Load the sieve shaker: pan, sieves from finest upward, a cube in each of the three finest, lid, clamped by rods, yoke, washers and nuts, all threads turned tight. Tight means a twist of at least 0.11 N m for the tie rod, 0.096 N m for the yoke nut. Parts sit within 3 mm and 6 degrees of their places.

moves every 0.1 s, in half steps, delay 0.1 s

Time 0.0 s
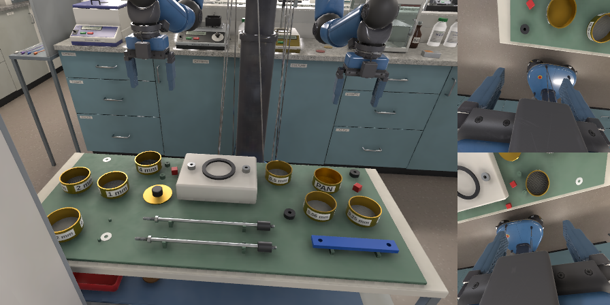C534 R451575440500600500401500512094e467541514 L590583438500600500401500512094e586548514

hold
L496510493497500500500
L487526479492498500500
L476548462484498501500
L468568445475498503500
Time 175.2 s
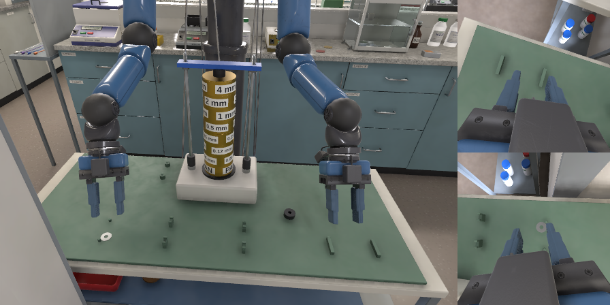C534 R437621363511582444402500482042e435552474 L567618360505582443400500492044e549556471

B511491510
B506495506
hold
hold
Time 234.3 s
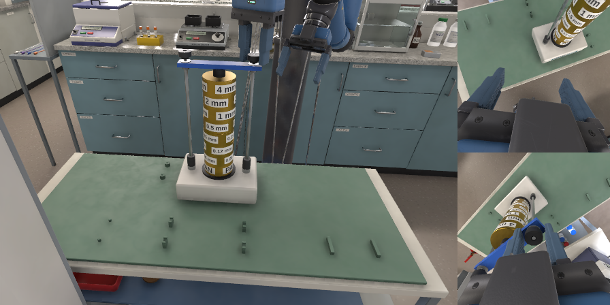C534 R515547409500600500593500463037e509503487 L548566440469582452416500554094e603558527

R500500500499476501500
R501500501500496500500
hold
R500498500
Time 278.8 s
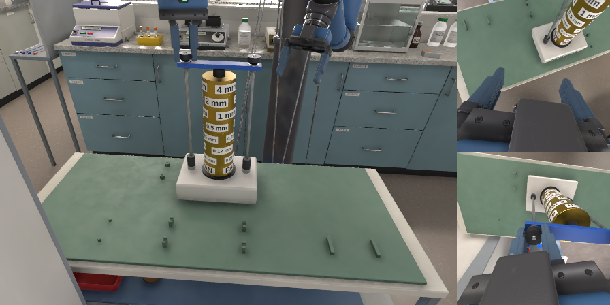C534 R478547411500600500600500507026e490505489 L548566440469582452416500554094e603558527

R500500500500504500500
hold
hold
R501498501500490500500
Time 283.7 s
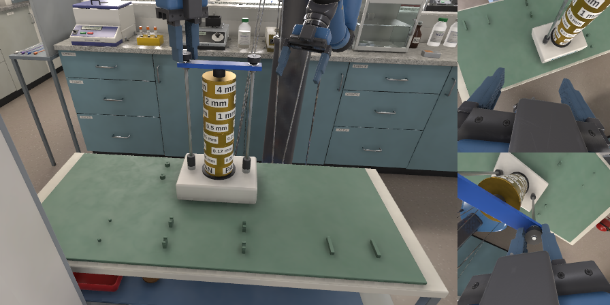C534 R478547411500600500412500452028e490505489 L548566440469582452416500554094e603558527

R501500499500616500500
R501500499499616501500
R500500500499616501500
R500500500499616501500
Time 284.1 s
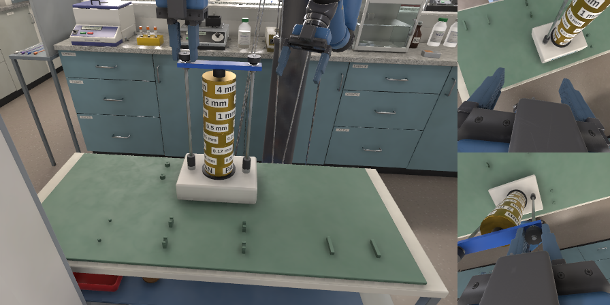C534 R478547412500600500407500537028e490505489 L548566440469582452416500554094e603558527

R501500499500616500500
R501500499500616500500
R500500500499616501500
R500500500499616501500
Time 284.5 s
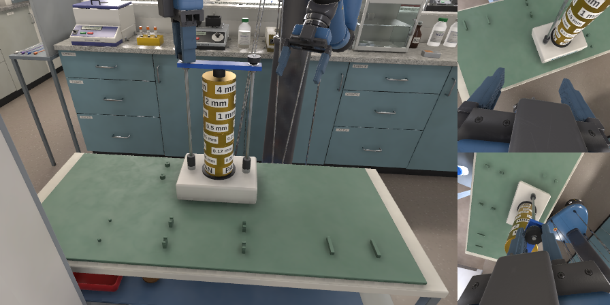C534 R478547411500600500468500595028e490505489 L548566440469582452416500554094e603558527

R500500500500618500500
R501500499499618499500
R500500500499618499500
R500500500499620499500
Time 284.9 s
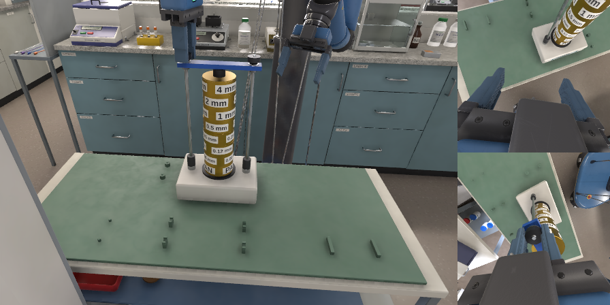C534 R478547411500600500552500585027e490505489 L548566440469582452416500554094e603558527

R499500501500620500500
R500500500499612501500
R500500500499578501500
R500500500500542500500
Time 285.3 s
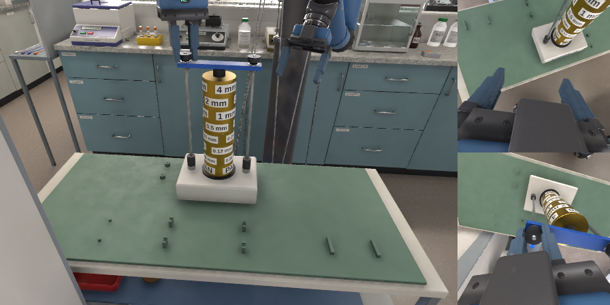C534 R478547411499600500598501520028e490505489 L548566440469582452416500554094e603558527

R501500501500522500500
R501500501500514500500
R501500501500510500500
hold
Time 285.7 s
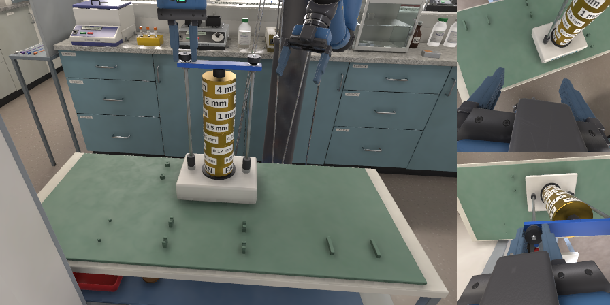C534 R478547411500600500600500506028e490504489 L548566440469582452416500554094e603558527

hold
R500500500500504500510
hold
hold
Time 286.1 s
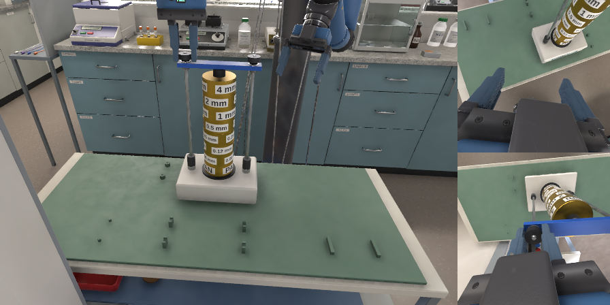C534 R478547411500600500600500505028e490504489 L548566440469582452416500554094e603558527

hold
hold
hold
R501496501
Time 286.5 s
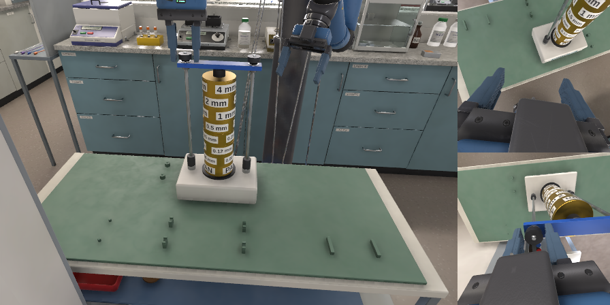C534 R478547411500600500600500504038e490504489 L548566440469582452416500554094e603558527

R501480501
R500466500496500501500
R504462499482494504500
R509468497466486505500
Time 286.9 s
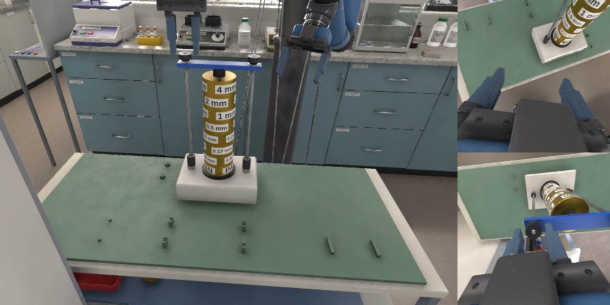C534 R479541411498600494600502505038e491507490 L548566440469582452416500554094e603558527

R510468501460484508540
R514458514459480510540
R518448530459478512540
R520448537463480514540
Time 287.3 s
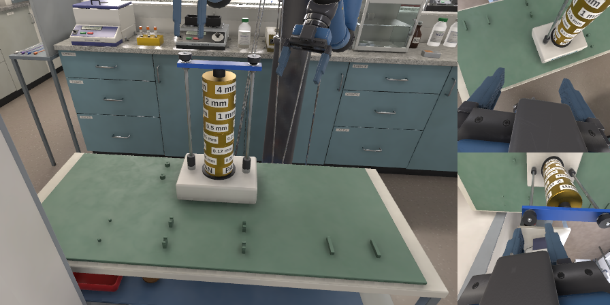C534 R482532414494593463598513517043e494524500 L548566440469582452416500554094e603558527

R517458531473484513540
R510474518486490508537
R504490507496496504500
hold
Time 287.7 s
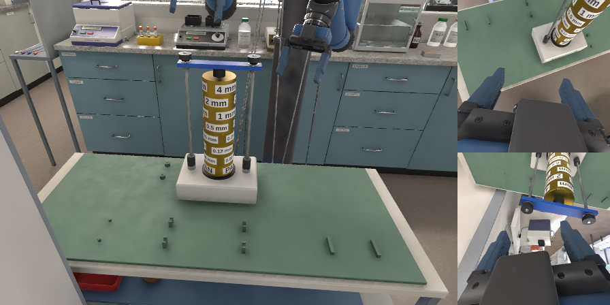C534 R484526419491586450595522523094e496530505 L548566440469582452416500554094e603558527

hold
R500498500
hold
hold
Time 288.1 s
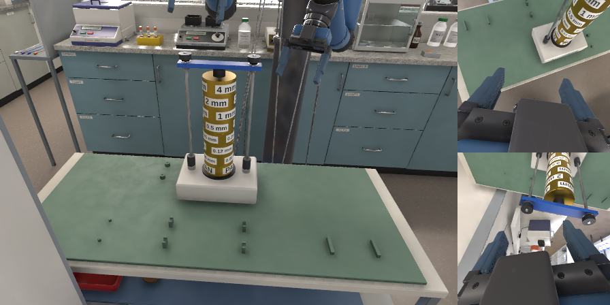C534 R484526418491587451595522523094e496530505 L548566440469582452416500554094e603558527

hold
hold
hold
hold
hold
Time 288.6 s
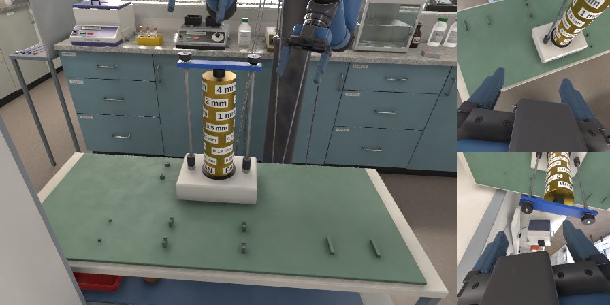C534 R484526418492587451595522523094e496530505 L548566440469582452416500554094e603558527

hold
hold
hold
hold
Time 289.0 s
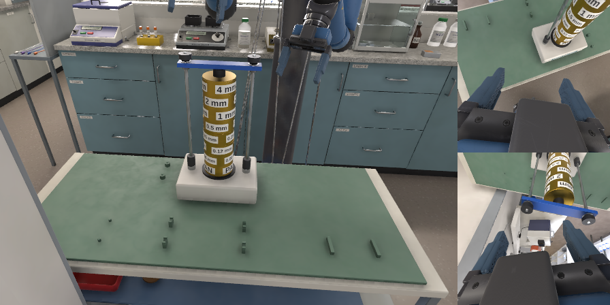C534 R484526419492587451595522523094e496530505 L548566440469582452416500554094e603558527

hold
hold
hold
hold
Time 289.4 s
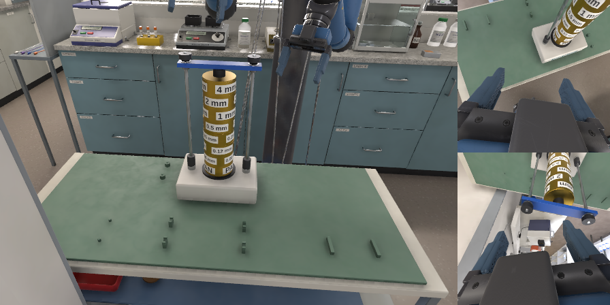C534 R484526419492587451595522523094e496530505 L548566440469582452416500554094e603558527

done
